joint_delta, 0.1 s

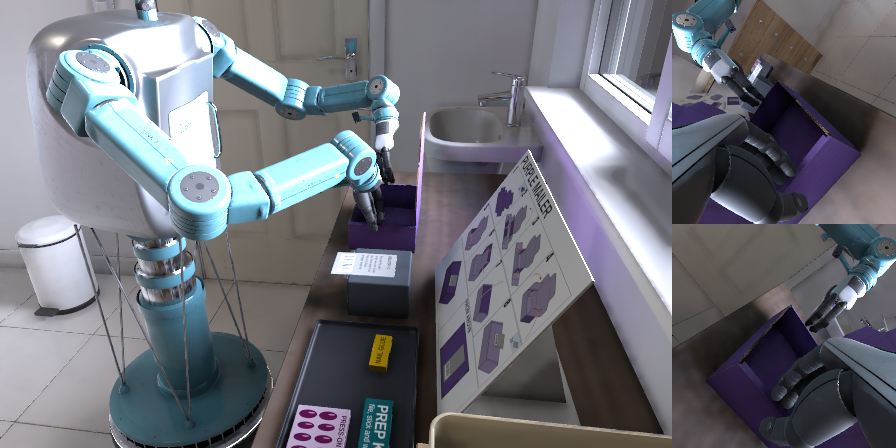R joints 63 28 -60 84 79 -60 -51, 547 -59 81, 22 5 -98, 1 100 6, 21, tips 15 28 125, 21 63 125, 5 65 126. L joints 50 33 -33 81 80 -78 -73, 553 192 81, 22 -6 -97, 2 100 -6, 20, tips 15 -29 125, 21 -63 124, 4 -65 126. Torso joints 265. Base. Camera 657 -1038 586, -17 87 -46, 98 18 -4

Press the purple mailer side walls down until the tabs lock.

R498494492485493499494504t500501500i501507502m500500500 L498496492486489502492503t500500500i502493503m500499500 T499 B500500500
